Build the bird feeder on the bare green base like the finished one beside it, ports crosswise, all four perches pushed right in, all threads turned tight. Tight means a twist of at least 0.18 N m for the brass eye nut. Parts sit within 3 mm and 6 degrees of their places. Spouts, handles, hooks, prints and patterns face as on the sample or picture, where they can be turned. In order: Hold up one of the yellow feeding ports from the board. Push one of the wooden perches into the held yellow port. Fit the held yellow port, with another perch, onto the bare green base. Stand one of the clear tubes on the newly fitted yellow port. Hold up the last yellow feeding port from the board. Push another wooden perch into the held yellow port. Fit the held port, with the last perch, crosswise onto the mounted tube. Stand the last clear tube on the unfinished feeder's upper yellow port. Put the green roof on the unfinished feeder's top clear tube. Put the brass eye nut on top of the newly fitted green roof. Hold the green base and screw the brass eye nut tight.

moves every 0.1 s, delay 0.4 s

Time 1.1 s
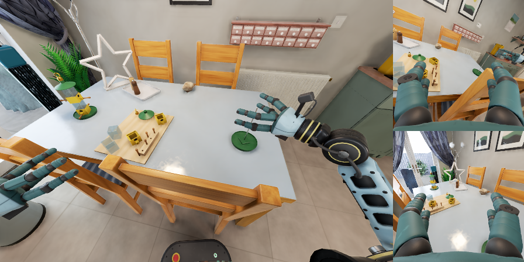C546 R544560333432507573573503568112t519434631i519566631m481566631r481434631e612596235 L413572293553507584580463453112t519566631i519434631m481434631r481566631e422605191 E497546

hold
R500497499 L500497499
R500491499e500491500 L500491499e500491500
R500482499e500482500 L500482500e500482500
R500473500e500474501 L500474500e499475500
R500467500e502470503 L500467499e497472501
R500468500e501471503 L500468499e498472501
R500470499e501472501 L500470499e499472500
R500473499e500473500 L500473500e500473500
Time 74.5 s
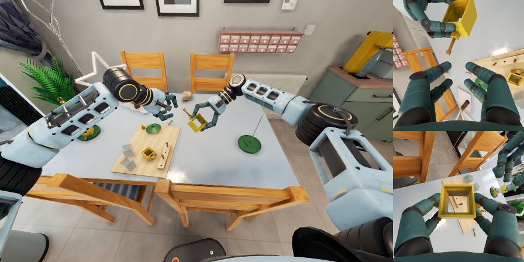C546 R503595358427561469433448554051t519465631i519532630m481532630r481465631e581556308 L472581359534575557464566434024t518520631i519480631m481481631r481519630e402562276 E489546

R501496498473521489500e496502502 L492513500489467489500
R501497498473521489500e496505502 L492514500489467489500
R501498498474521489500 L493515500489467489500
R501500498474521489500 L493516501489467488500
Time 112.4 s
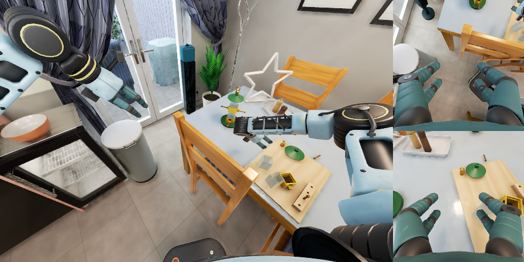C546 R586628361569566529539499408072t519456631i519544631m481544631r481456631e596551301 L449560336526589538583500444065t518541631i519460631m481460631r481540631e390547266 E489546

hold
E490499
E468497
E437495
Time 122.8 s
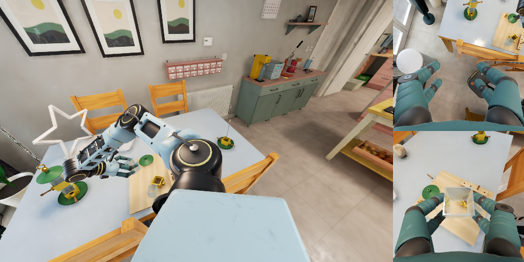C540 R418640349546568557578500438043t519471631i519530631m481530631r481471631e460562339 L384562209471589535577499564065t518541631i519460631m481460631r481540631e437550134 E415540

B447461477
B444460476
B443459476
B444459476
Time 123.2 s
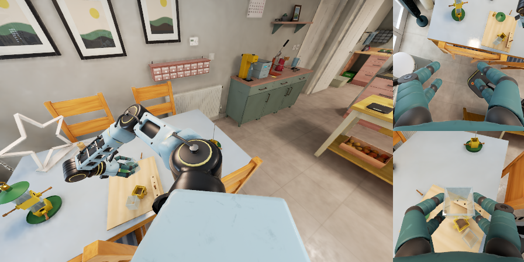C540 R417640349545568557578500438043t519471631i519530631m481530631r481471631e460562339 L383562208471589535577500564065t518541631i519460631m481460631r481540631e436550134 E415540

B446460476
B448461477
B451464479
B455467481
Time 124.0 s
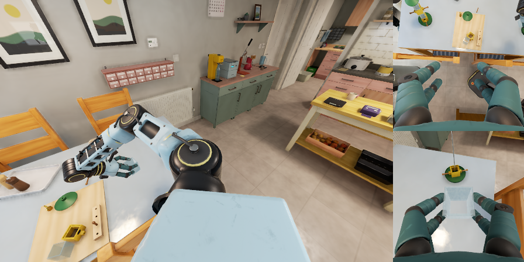C540 R416640349545569557578500438043t519471631i519530631m481530631r481471631e458562337 L383562208471589535577500564065t518541631i519460631m481460631r481540631e435550133 E415540

B487490494
B494496497
hold
hold
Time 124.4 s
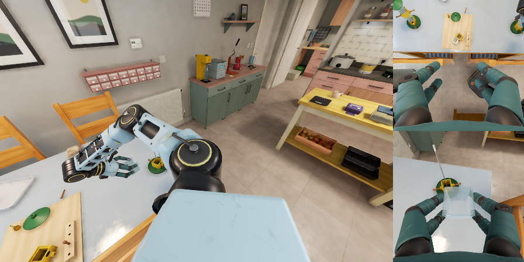C540 R416640348545569557578500438043t519471631i519530631m481530631r481470631e453562335 L382561208471589535577500564065t518541631i519460631m481460631r481540631e432550131 E415540

hold
hold
hold
L503499501
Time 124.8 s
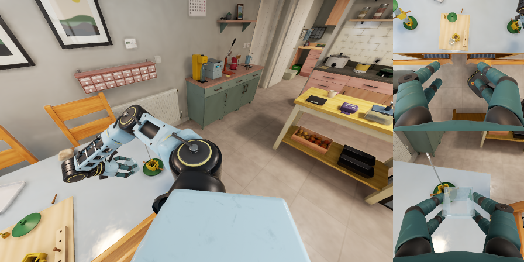C540 R416640349545568557578500438043t519471631i519530631m481530631r481470631e454562335 L382562208471589535577500564065t518541631i519460631m481460631r481540631e433550131 E415540

hold
hold
hold
hold
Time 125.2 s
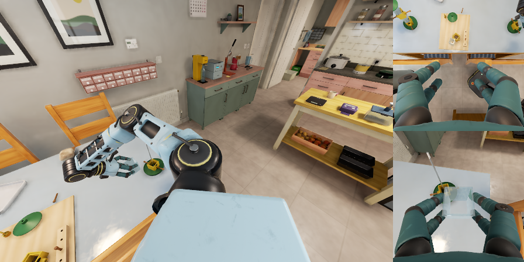C540 R417640349545568557578500438043t519471631i519530631m481530631r481470631e455562336 L383562208471589535577500564065t518541631i519460631m481460631r481540631e433550131 E415540

hold
hold
R501502499 L502502499
R501508499e498510498 L501508499e499509501
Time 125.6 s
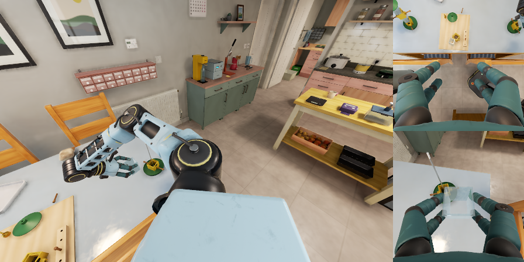C540 R417640349545568557578500438043t519471631i519530631m481530631r481470631e455562336 L383562209471589535577500564065t518541631i519460631m481460631r481540631e434550132 E415540

R501516499e498518498 L501517499e499517501
R501524499e498525498 L501525499e499524501
R501529500e498529497 L501530500e500528501
R501528500e498527497 L501528500e500527500
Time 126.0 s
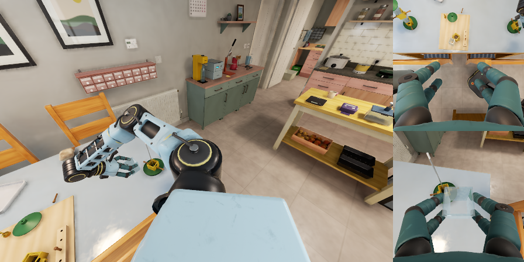C540 R416640349545568557578500438043t519471631i519530631m481530631r481470631e455563336 L383562208471589535577500564065t518541631i519460631m481460631r481540631e434551131 E415540

R501525500e498525498 L501525499e500524500
R502524499e499525499 L502523499e499525501
R502524499e499526499 L502524499e499526501
R501523499e499526499 L502524499e499525502
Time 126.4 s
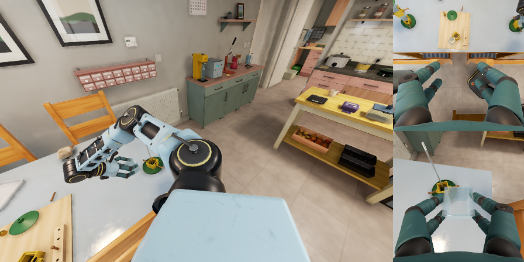C540 R416641349545568557578500438043t519471631i519530631m481530631r481470631e455564336 L383564209471589535577500564065t518541631i519460631m481460631r481540631e434552131 E415540

R501525500e498527498 L501526500e499526501
R501524500e498525498 L501524499e499525501
R501522499e499524499 L501522499e499523501
R501523499e499525499 L501523499e499524501
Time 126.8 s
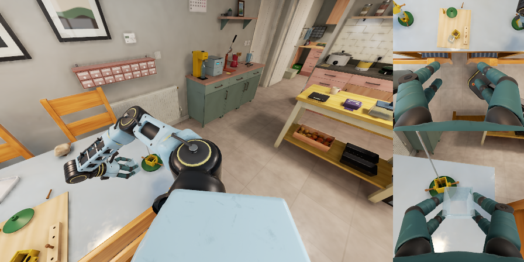C540 R417642349545568557578500438043t519471631i519530631m481530631r481470631e455564336 L383564208471589535577500564065t518541631i519460631m481460631r481540631e434552131 E415540

R501524499e499526499 L501524499e499526501
R501523500e499526499 L501524500e499526502
R501519500e500523500 L501520500e498524503
Re500516500 Le499516503
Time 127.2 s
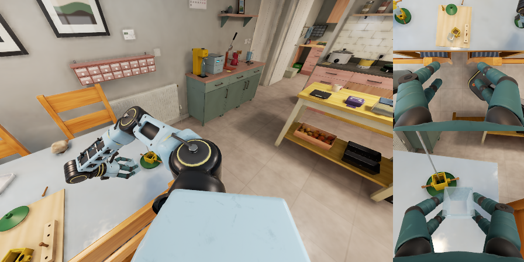C540 R416642349545568557578500438043t519471631i519530631m481530631r481470631e455564336 L383564208471589535577500564065t518541631i519460631m481460631r481540631e434552131 E415540

R501505499 L502505499
hold
hold
hold
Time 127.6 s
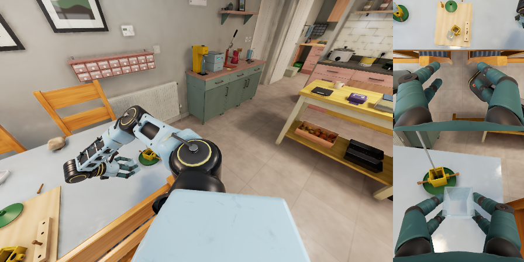C540 R416641349545568557578500438043t519471631i519530631m481530631r481470631e455563336 L383563209471589535577500564065t518541631i519460631m481460631r481540631e433551132 E415540

hold
hold
E513501
E539502
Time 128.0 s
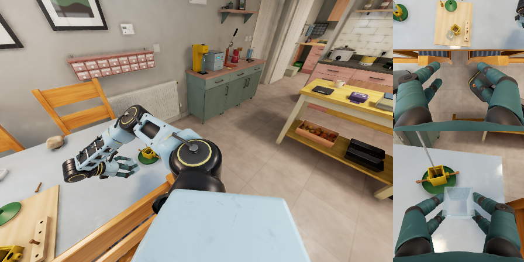C540 R416640349545568557578500438043t519471631i519530631m481530631r481470631e455563336 L383562209471589535577500564065t518541631i519460631m481460631r481540631e433550132 E415540

E573504
E605506
E626508
E632508
E623508
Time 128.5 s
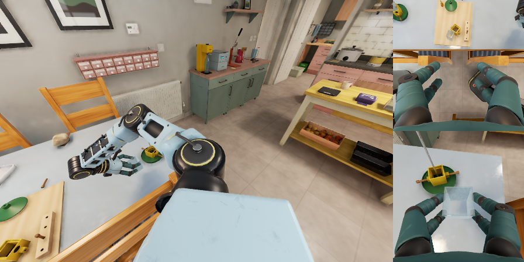C540 R427640356550568553572500431043t519471631i519530631m481530631r481470631e464563340 L382562219474589537582500557065t518541631i519460631m481460631r481540631e425550138 E420540

E599506
E564504
hold
hold
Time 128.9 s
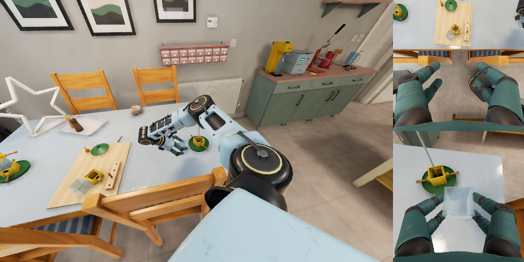C542 R501639375570568521528500404043t519471631i519530631m481530631r481470631e525562343 L393561280496589545600500508065t518541631i519460631m481460631r481540631e391550188 E450542

hold
hold
hold
hold
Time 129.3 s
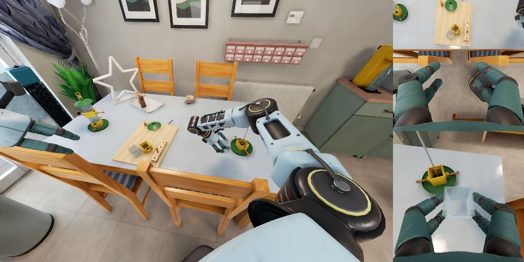C543 R542639370573568501501500400043t519471631i519530631m481530631r481470631e556561332 L412561307509589545598500480065t518541631i519460631m481460631r481540631e384549220 E466543

R501491499
R501481500
R503467504
R505455509500499500500
R509445517500498500500
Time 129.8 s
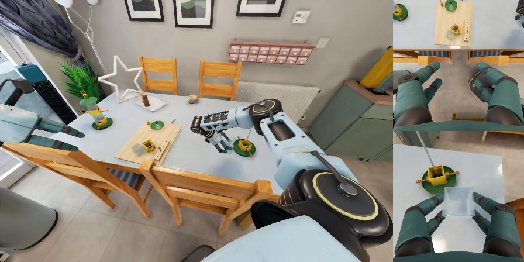C543 R543638369573568500500500400043t519471631i519530631m481530631r481470631e557561331 L412561308509589544598500480065t518541631i519460631m481460631r481540631e384549221 E467543

R511439524501497500500
R515437530501497499500
R517438534501496499500e502476499
R519440537501496499500
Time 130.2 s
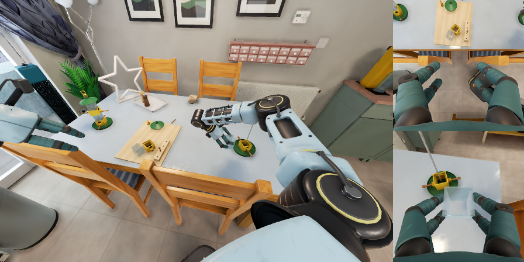C543 R544626372573569501501500400043t519471631i519530631m481530631r481470631e561556331 L412561308509589544598500480065t518541631i519460631m481460631r481540631e384549221 E467543

R521442538501496499500
R523445537501495499500
R525448535501495499500
R528450532502494498500
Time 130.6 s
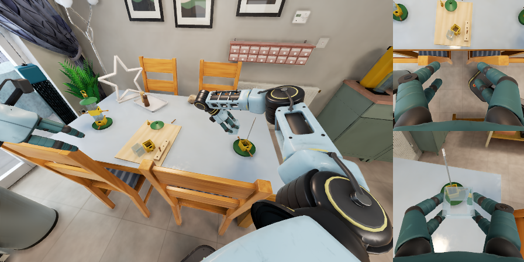C543 R549606383572569504505501400043t519471631i519530631m481530631r481470631e564548330 L412561308509589544598500480065t518541631i519460631m481460631r481540631e384549221 E467543

R531453528501493498500
R537459518501492498500
R542468506500491499500
R542485490500491499500
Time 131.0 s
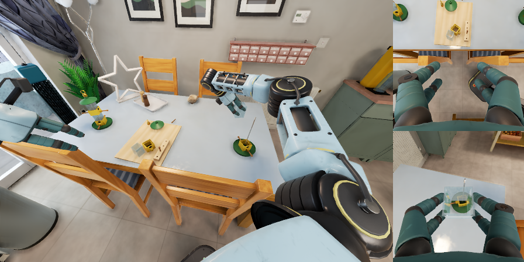C543 R557588396572569508510501400043t519471631i519530631m481530631r481470631e563542330 L412561308509589545598500480065t518541631i519460631m481460631r481540631e384549221 E467543

R538502476499492499500
R529517470499493499500
R520525471e535511482
R512530478499497500500
